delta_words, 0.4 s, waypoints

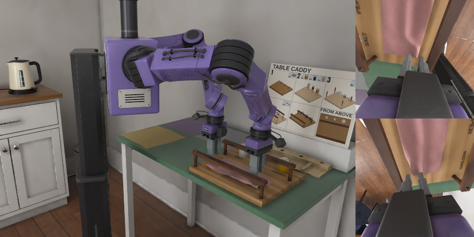R 281 478 958, 0 100 0, 75 0 66, 21. L 147 478 1107, 0 100 0, -75 0 -67, 21. Base. Camera 567, 0 29 96, 100 -1 0

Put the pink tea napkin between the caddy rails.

R right 11 up 64 away 20 tipaway 0 open 6 L right 11 up 63 away 19 open 6 B500500500
